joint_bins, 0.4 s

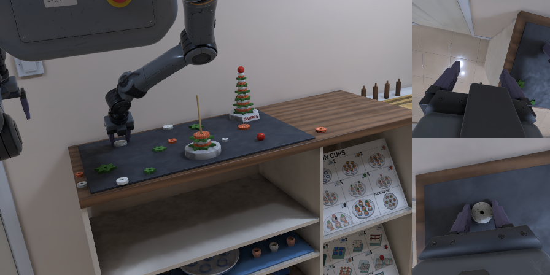R joints 49 19 -81 62 -23 -42 -84, 632 -101 27, 57 2 -82, 3 -100 0, 47. L joints 9 -5 4 111 -18 -103 13, 512 227 210, 29 0 -96, 0 -100 0, 94. Torso joints 683. Base. Camera -824 73 513, 89 -31 -34, -36 -93 -10

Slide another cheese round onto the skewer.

130 138 135 149 115 119 133 118 128 128 128 128 128 128 128 255 128 128 128 128
